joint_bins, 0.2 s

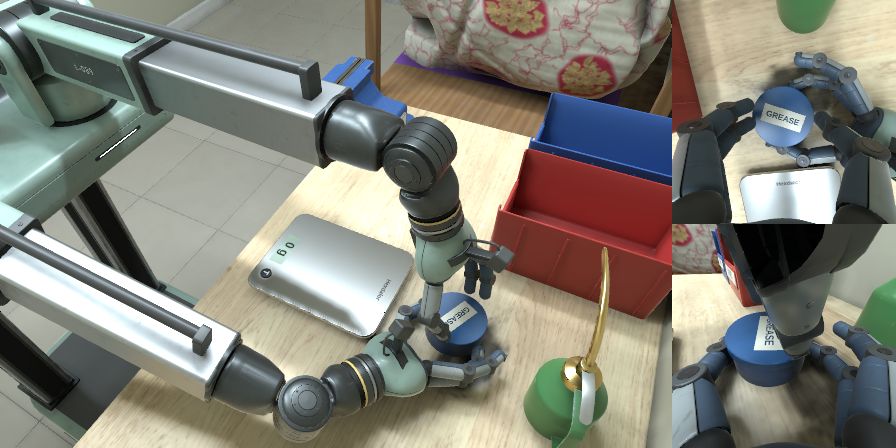R joints -7 73 258 88 -51 -20, 815 111 22, 49 84 -21, 87 -48 12, 92, tips 0 -63 146, 12 61 147, -12 30 147. L joints -4 92 262 -1 -74 83, 807 119 66, 31 -1 -95, -19 -98 -5, 66, tips 0 43 145, 12 -40 147, -12 -40 147. Torso joints 645. Camera 863 -247 624, -37 56 -74, 87 49 -6

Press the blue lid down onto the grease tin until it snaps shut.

128 128 128 128 128 128 185 128 128 128 128 128 128 128 128 128 128 127 125 127 133 128 114 128 126 128 128 127 128 128 127 128 128
